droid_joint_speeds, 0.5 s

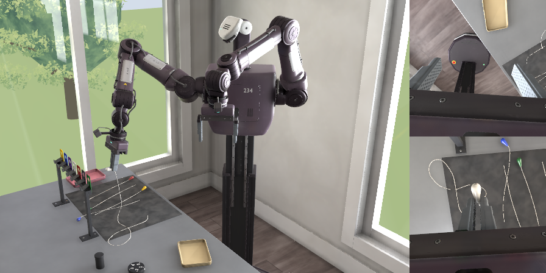R joints 30 124 -51 129 -54 2 158, 297 -502 244, 15 -16 -98, -74 -67 0, 7. L joints 159 -10 -138 93 -16 65 -152, 439 -67 445, 0 0 -100, 0 -100 0, 110. Torso joints 869. Camera 1940 54 1049, -92 -10 -37, -11 99 0

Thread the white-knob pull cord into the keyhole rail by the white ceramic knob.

[0.06, 0.20, -0.46, -0.38, 0.33, 0.27, -0.53, 0.94, -0.01, 0.00, 0.00, -0.01, 0.00, 0.00, 0.00, 0.00, 0.000]
